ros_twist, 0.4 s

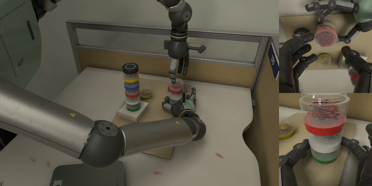R 620 106 39, -7 98 -19, 99 9 7, 51, tips 0 -35 144, 23 78 145, 0 33 147, -23 77 145. L 620 113 150, 0 0 -100, -47 -88 0, 57, tips 0 40 145, 23 -29 147, 0 -35 147, -23 -23 146. Base. Camera 468 -632 609, 0 81 -59, 100 -4 -5

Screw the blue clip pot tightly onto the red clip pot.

right_twist: {linear: {x: -0.001, y: 0.001, z: 0.000}, angular: {x: 0.00, y: 0.00, z: 0.00}}
right_gripper: {position: 0.036}
right_thumb: {thumb_x: 0.000, thumb_y: 0.000, thumb_z: 0.000}
right_index: {index_x: 0.000, index_y: 0.000, index_z: 0.000}
right_middle: {middle_x: 0.000, middle_y: 0.000, middle_z: 0.000}
right_ring: {ring_x: 0.000, ring_y: 0.000, ring_z: 0.000}
left_twist: {linear: {x: -0.077, y: -0.146, z: 0.088}, angular: {x: 0.00, y: 0.01, z: 1.32}}
left_gripper: {position: 0.080}
left_thumb: {thumb_x: 0.000, thumb_y: 0.028, thumb_z: 0.000}
left_index: {index_x: 0.000, index_y: -0.037, index_z: -0.002}
left_middle: {middle_x: 0.000, middle_y: -0.027, middle_z: 0.000}
left_ring: {ring_x: 0.000, ring_y: -0.053, ring_z: 0.002}
cmd_vel: {linear: {x: 0.000, y: 0.000}, angular: {z: 0.000}}
